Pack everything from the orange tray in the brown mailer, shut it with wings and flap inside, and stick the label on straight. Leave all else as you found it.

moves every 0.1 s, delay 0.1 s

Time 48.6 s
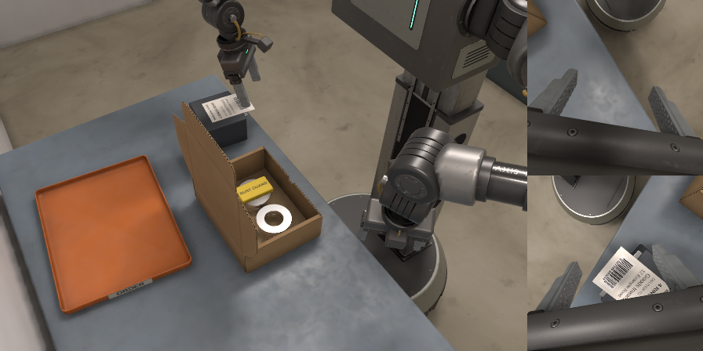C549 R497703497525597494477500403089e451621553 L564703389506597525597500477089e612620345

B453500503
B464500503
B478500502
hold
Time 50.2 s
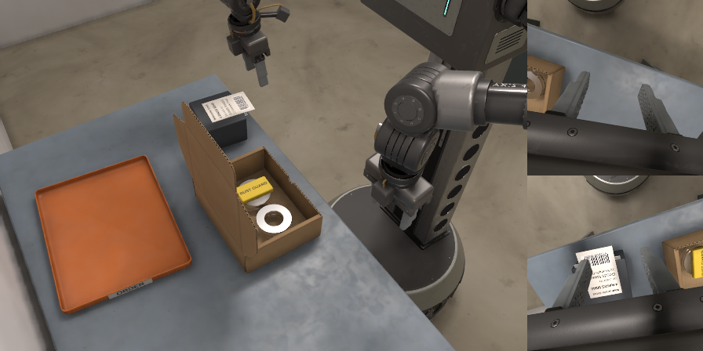C549 R492685488513599502556495417062e469594542 L553685390508599511549506413061e601595361

R466474467496459506500 L450474488496541507500e468477520
R465477466496459505495 L449477489497541506495e469479521
R466478463496459504500 L448478490498542506500
R466480462496459504495 L448480491498542505495
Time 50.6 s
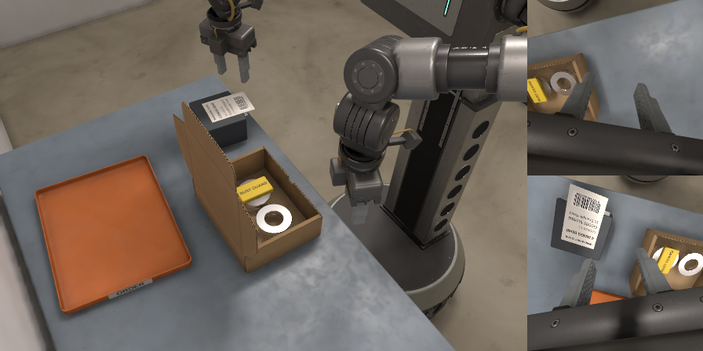C549 R479675474505600502591496458051e475585532 L533676385503600504496504400050e588586369

R465483460496459504500 L446483490499541505500
R464486458496459503497 L444486490499541505497
R463490455496459502500 L441489491500542505500
R463492454496460501500 L441492491501541504500
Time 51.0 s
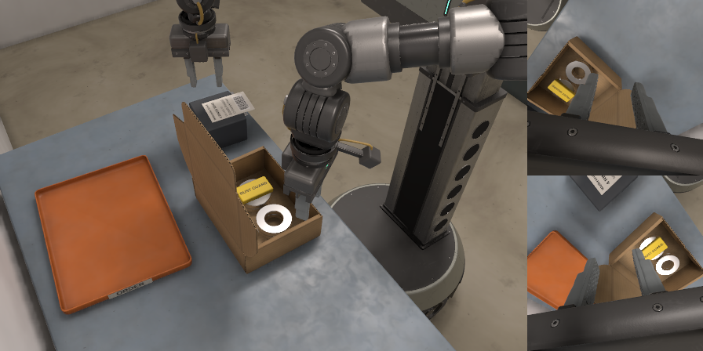C549 R466670458502600498599498512043e482582517 L512670381499600502444501417042e573583380

R466495458497464501500 L446495492501537503500
R472497464498469501500 L454497494501531502500
R484499477498480501500 L472498497500520502500e472513525
R494499490499491500497 L488499499500508501497e489508510
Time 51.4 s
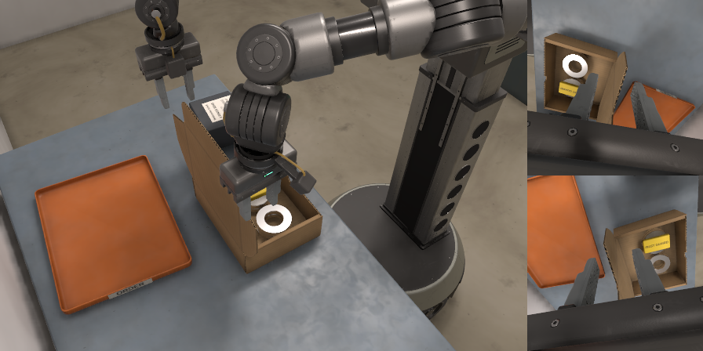C549 R455668444503600496586500551043e491587500 L494668378498600505415501447042e557587394

Le499503500
L502499500499500500500
hold
hold
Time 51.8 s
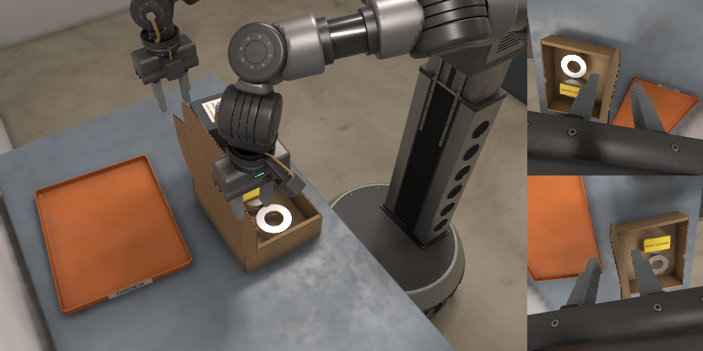C549 R455668443503600496585500552040e492588500 L494668378497600504414500449039e557588394

hold
hold
hold
hold
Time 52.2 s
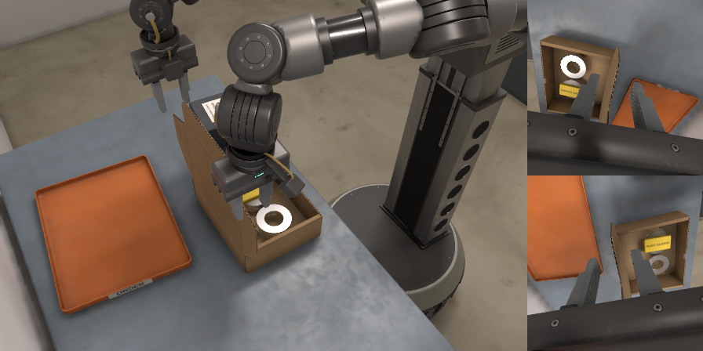C549 R455668443503600496585500552040e492588500 L494668378497600504414500449039e557588394

hold
hold
R499500501
hold
R500500501
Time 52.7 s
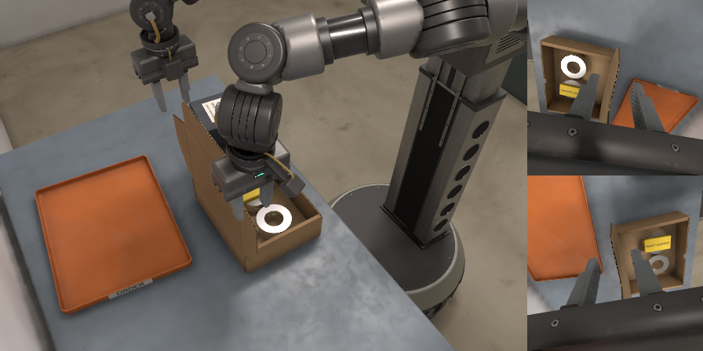C549 R455668444503600496585500552040e491588500 L494668378497600504414500449039e557588394

hold
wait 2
R500510499500500500493 L499510501500500500493
R500519498500500500487e495516498 L498520501500500500487
R500526498e493521498 L498527501
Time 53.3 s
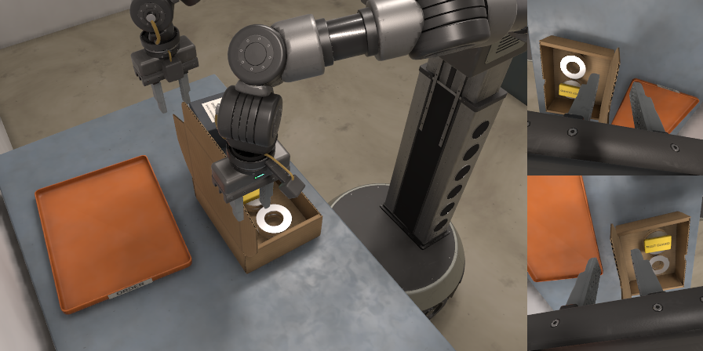C549 R455671443503600496585500552036e491590499 L494671378497600504414500449034e556590394

R499524498500501500488 L497525500500500500490
R499523499 L499523500
R500518499500500501490 L500518501500500501490e498518494
R501511500 L500511501e499514495
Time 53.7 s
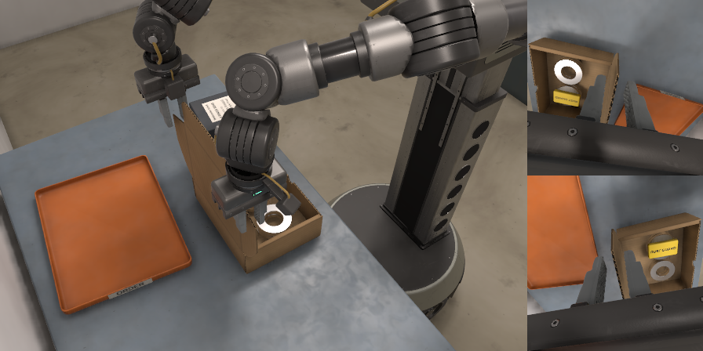C549 R454680443503600496586500551014e489597498 L493680378497600504414500449014e555596392

R501504500500500500486 L501504501500500500486e500506498
L500500500
hold
hold
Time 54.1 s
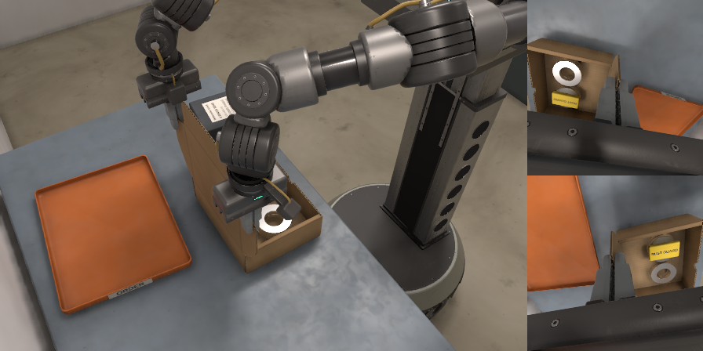C549 R455681443503600496586500551002e489598498 L493681378497600505414500449002e555597392

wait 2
R501499500499501500500 L501500501500499500500
R502499501499506500500 L502500502500493500500
R505499502499514500500 L504500503500486500500
R509500503499525500500 L507500507500474500500
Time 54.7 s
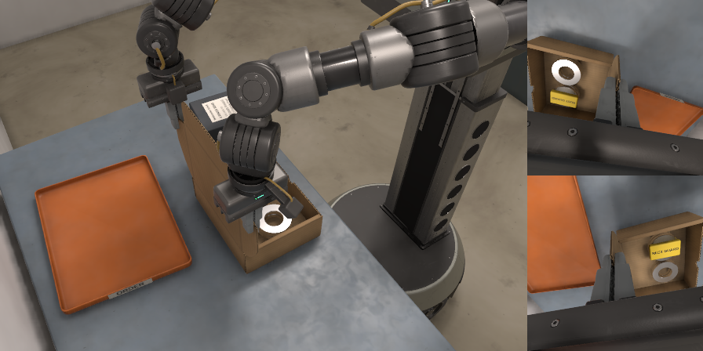C549 R455681443502600496590500544002e488597499 L494681379497600504419500442002e556597391

R513500504499536500500 L509500510500464500500
R517500502499545500500 L510500514501455500500
R519500500499551500500 L509500517501448500500e512500487
R520500496499554500500e496503504 L507500520501445501500e508498492
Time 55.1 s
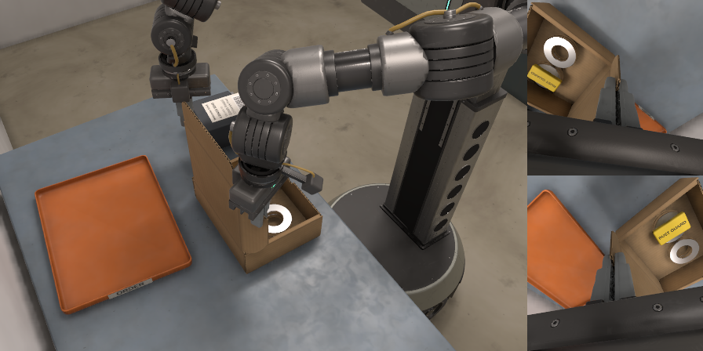C549 R461681444499600495599501490002e484598504 L498681383495600501462499408002e561598385

R521500494498554501500e500499501 L505500522500446502500e506495495
R520501492497551502500e501497500 L504501522500449504500e505499495
R519502493495546504500e501496500 L503502521500454506500e505497496
R519504495493539506500e498499503 L505504520499461509500e509498492
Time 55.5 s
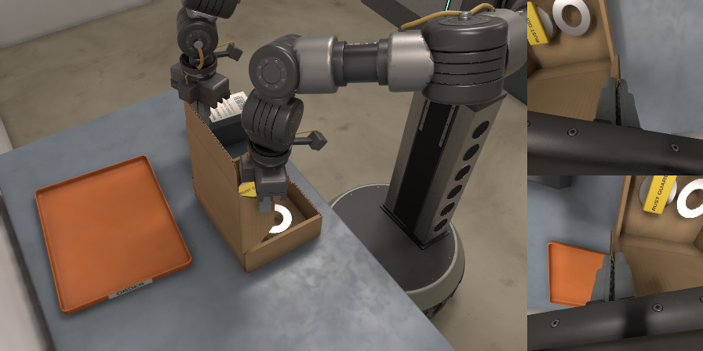C549 R469682442492599494571501430002e484597505 L499682391491599496529498404002e563597383

R519506498491531509500e497497506 L508506519497469512500
R519509503489521512500e496495508 L512509517495479515500
R520512507489513515500e497496506 L516512515493487518500
R521517510488506518500e498502502 L519517514491495519500
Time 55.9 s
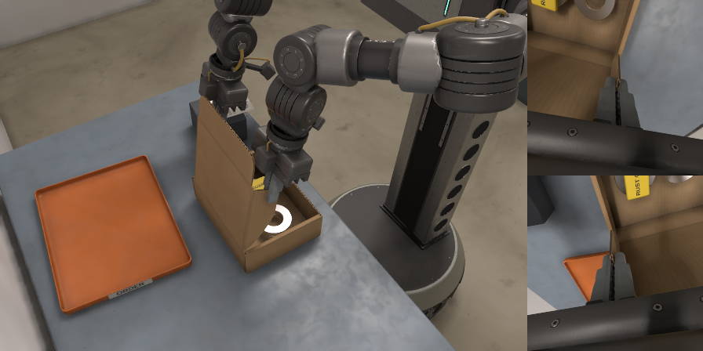C549 R476685442473595485546498411003e482596508 L503685397474595483558501418002e568598378

R520520512488502519500 L521520513490499520500
R519522512489500520500 L520523512489500520500
R517523511490500519500e518512470 L518523510490500518500
R513521508491501516500e526507464 L514522509491500516500
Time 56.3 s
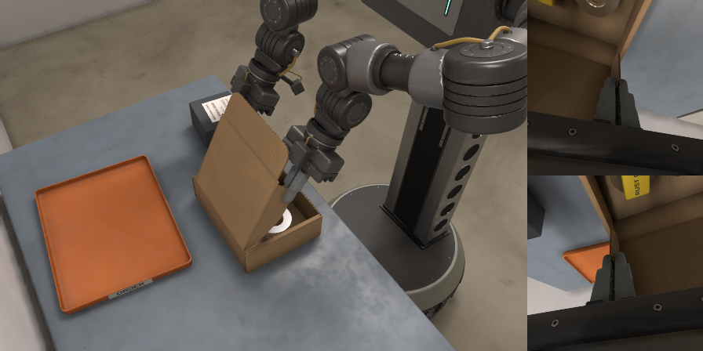C549 R484692447449581470545495411003e485599502 L510692402450581469558505419003e568604377

R510519507492501513500e527510464 L511520507492500513500e477515520
R507515505495500510500 L508516505494500510500e477508522
R504511503497500507500 L505512503496501506518e481504519
L503507502e490503510
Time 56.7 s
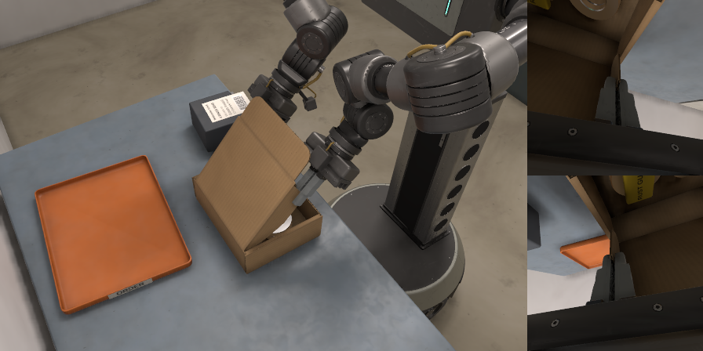C549 R487697449437568463546494412002e495603490 L513697404437568462557506418002e559609384

Le497500503
hold
hold
hold
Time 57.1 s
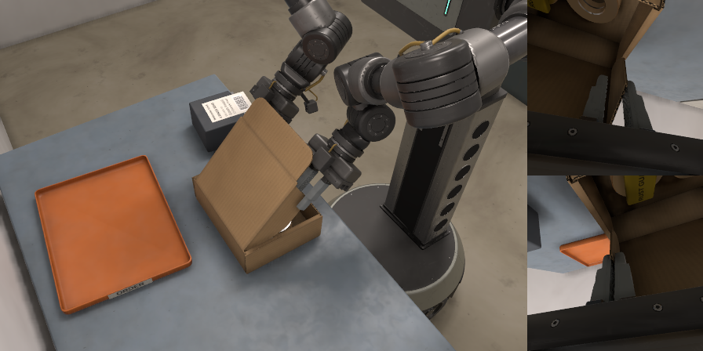C549 R487698449437568462546494412002e496604489 L514698405437568462557506418020e558609385

L502499501
L513491508501499500500e485481523
L525483509502498500510e477462542
L531482490506489498500e497456518
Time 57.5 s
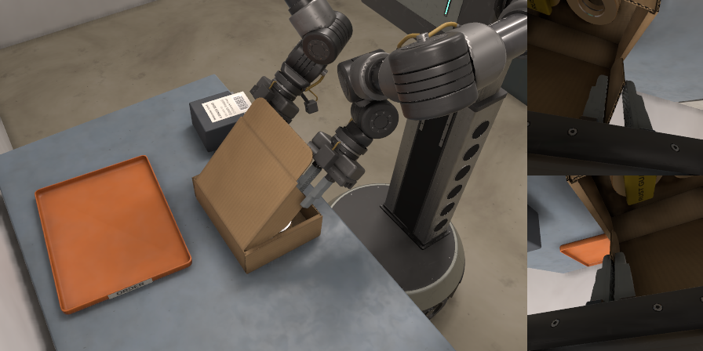C549 R487698449437568463546494411002e496604490 L518695407437568462557507418020e553602392

R500502500 L532488464512479496519e533467473
L527492448518470495500e561478440
R500502499 L520492448521468495528e569491438
L507484459522467494500e558489457
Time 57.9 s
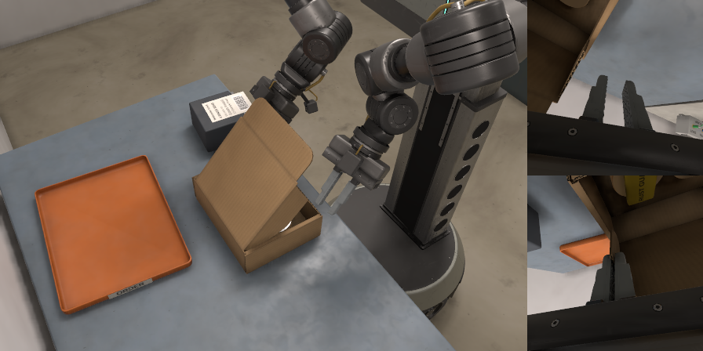C549 R487698449437568463546494411002e496604489 L529691391455579459581518445020e571593377

L496477473522467494537e540485477
L485470486521466494500
L480467493521466494522
R500502500500500499500 L476467501521467494500
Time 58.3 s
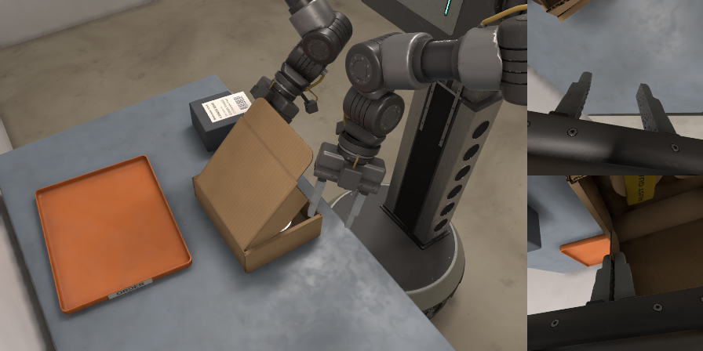C549 R487698449437568462546494412002e496604489 L525681383478592469597521492065e582586373

L473469510520468494503
L468474525518471495500
L465480539516476496500e467494529
L466488550512482497500e465491536
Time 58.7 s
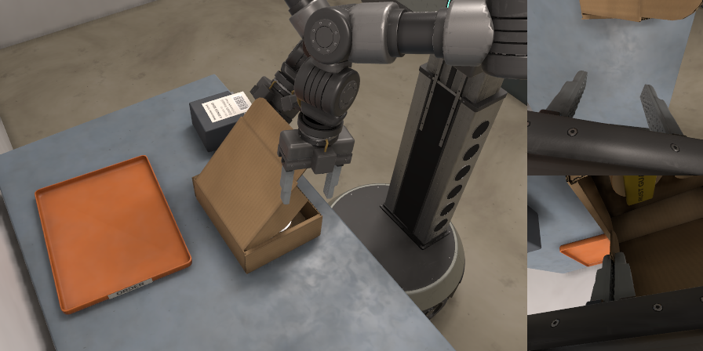C549 R487698449437568462546494412002e496604489 L514670391492599487593512534068e573583380

L469494554508487498500e466493537
L473501554506490498500e467501534
R499501500 L477507551506492498500e471509528
L489516537504494499500e480515515
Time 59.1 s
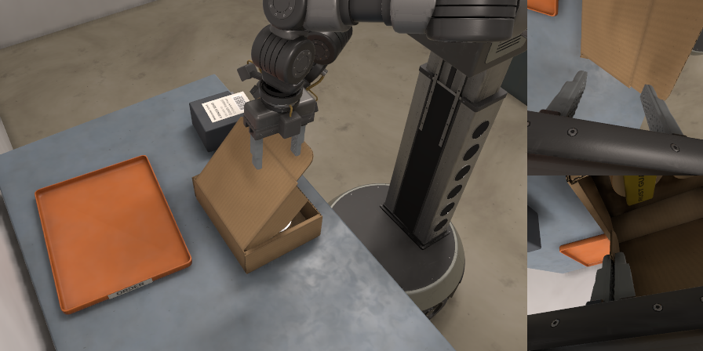C549 R487698449437568462547494412002e496604489 L503669412497600496587505549068e560582393

R499501500501501499516 L500523523e490515503
L506519510501499500500
L505509504
L502503501
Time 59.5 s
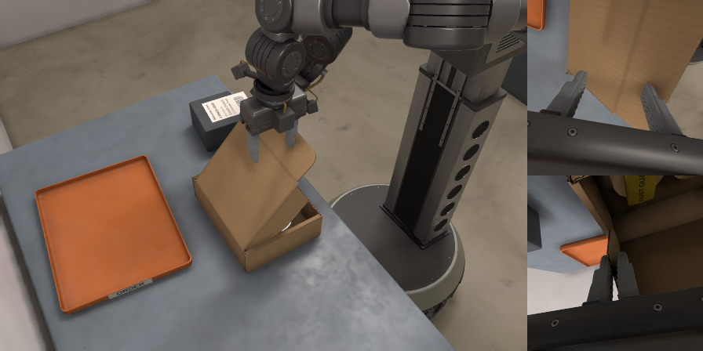C549 R487698449437568463546494411019e495604489 L503676418497600498586503552068e558587394

R500500500500500500500
hold
hold
hold
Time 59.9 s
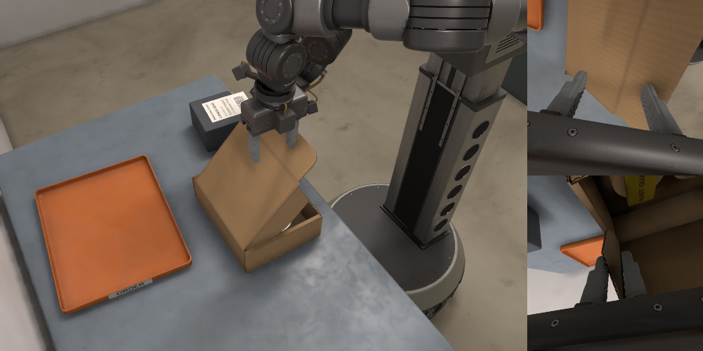C549 R487698449437568463546494411018e496604489 L503676418497600498586503552068e558587394

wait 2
R510509506e510505490 L501501500
R519516511499498499500e518506483 L501502501
R520518508495491496500e502506497 L502502501
R513513502492484494497e470510527 L502502501
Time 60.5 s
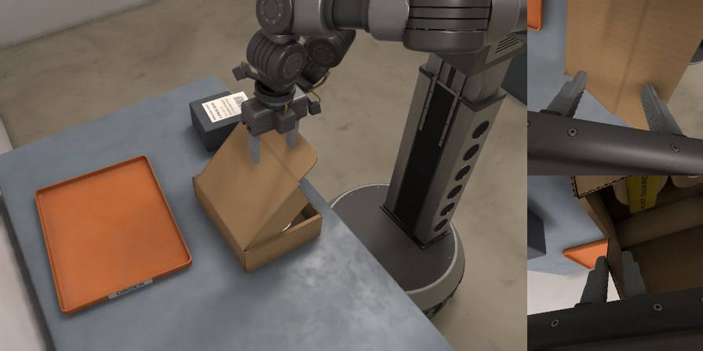C549 R492702451438568461548493412018e499606486 L503676418497600498586503552068e558587394

R505510500491482493500 L501502501
R502506499491483493500 L499502502
R501503498492485494500
R501501497492485494500 L501501501
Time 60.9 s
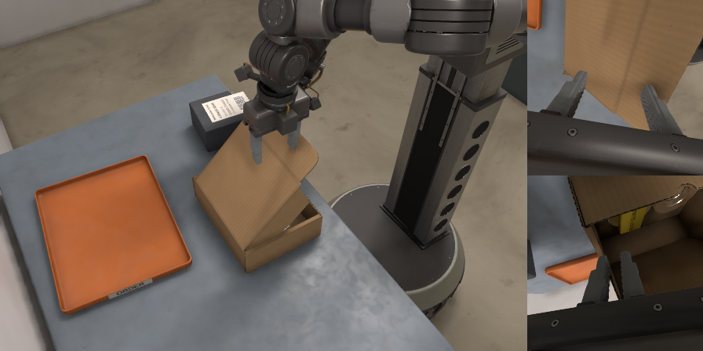C549 R494706451455568442564479426015e480611506 L504677418497600498586503551068e558587393

R503501497492485495500 L502501501
R501499496491485495500e469529571
R501499496491484494500e478537568 L503502501e500499500
R501499495489481493500e483544572 L505504503e501502497
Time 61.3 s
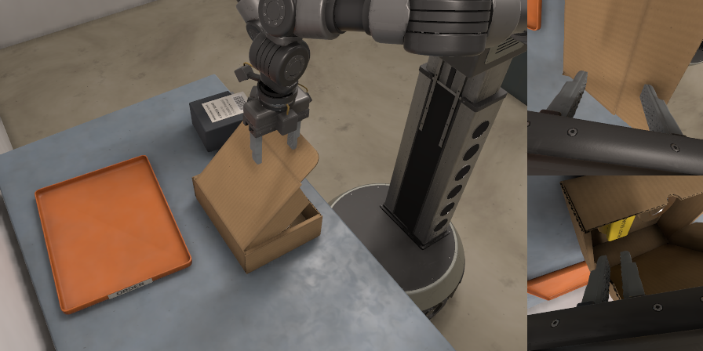C549 R495707450471564429574469441015e468621531 L504677419497600498586504552067e558587393

R501500496487478492500e490546570 L508508505e501505496
R501501497486477492500e497542561 L511514506e501509494
R501500498488479493500e501532546 L512518507
R499499498492487496500 L512521506
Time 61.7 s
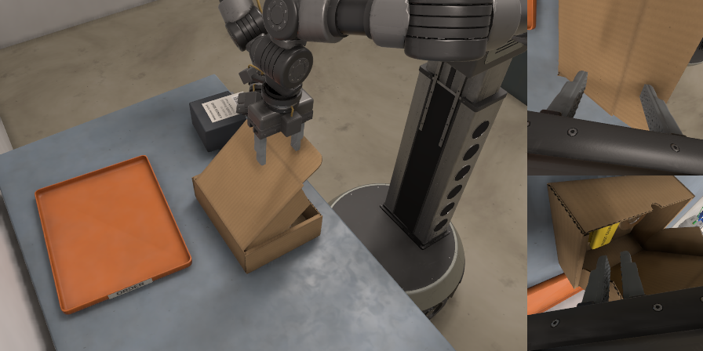C549 R495708449498555416582453468015e465636553 L507681420497600498586504552067e558590391

L511522505500500500500
L508521503498500502500
L505520501497500505500
L501517499495501509500
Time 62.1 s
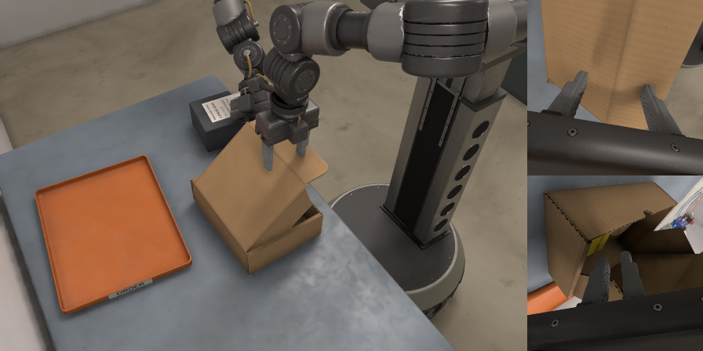C549 R495709449507551414583450476016e465638556 L509688422495600497585506552066e558594390

R499492502499500501503 L497516497494501510500
R499487511 L493514495495500508500
R498485522500501501505 L492515494
R496485532500503502500e502498540 L491517494501500498500
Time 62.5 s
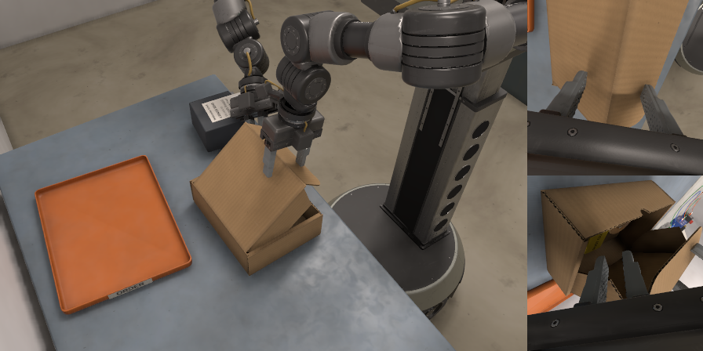C549 R495706451506551414584450476023e465636560 L508693421485598491584518551069e557598389

R495488535500506504500e505505544 L492520496503500495500
R494491532501508505500 L494521497501500498500
R495496526501508505500 L496521498498500503500
R497499513501505503500 L499519498496500506500
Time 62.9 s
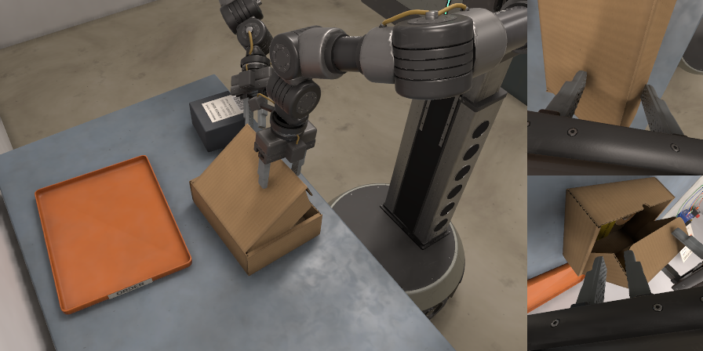C549 R493701464496551414584455469024e467637574 L506699420489599493585513551069e555603390

R499501505 L500517499497500506500
L499511498498500504500
R499501499500500500500
R499501499
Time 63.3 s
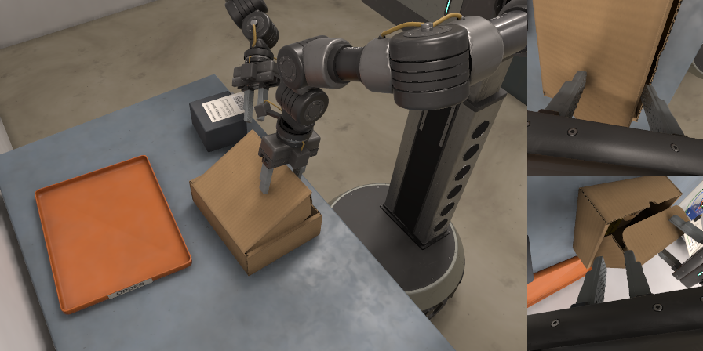C549 R493701466493552415584457467024e467638576 L507704420482598490584521551069e555606389

hold
L498502498
hold
hold
R498501497
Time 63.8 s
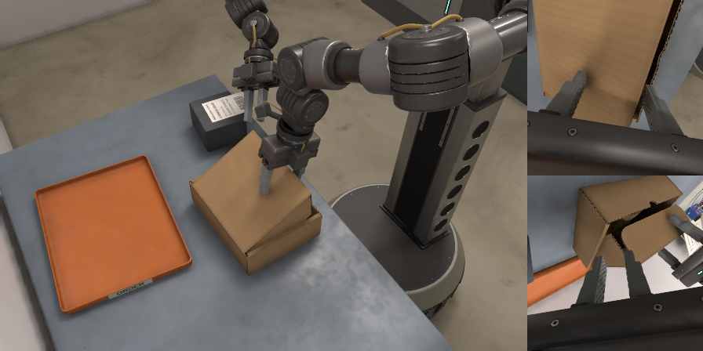C549 R493701466492552415584457467024e467638576 L506704420482598489584521551069e555606389

hold
hold
hold
R496499516500507504500 L500508499498500503500e498502502
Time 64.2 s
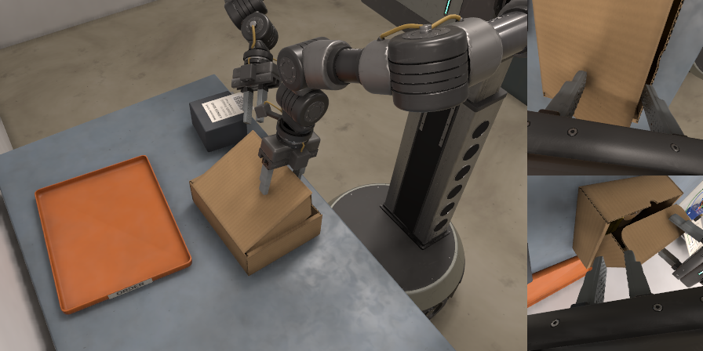C549 R492701465493552415584457467024e467638575 L506704420482598489584521551069e555606389

R493497532499514507500 L501513500496500506500
R494498544497521506500 L503516501496500506500
R497498543494524503500 L503515501496500505506
R501501539492526498500 L506510503
